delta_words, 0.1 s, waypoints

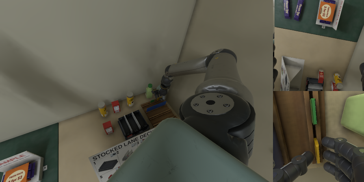R 196 750 616, -6 99 14, -41 -15 90, 13, tips 0 -16 145, 23 14 146, 0 15 146, -23 14 146. L -518 282 86, 0 100 0, -51 0 86, 126, tips 0 76 145, 23 -74 147, 0 -74 147, -23 -74 147. Base. Head -46 47. Camera 799, 0 74 67, 100 0 0

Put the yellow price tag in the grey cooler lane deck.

R left 1 down 3 tipaway 0 close 5t500504500i500496500m500497500r500496500 L right 1 B500500500 E502499
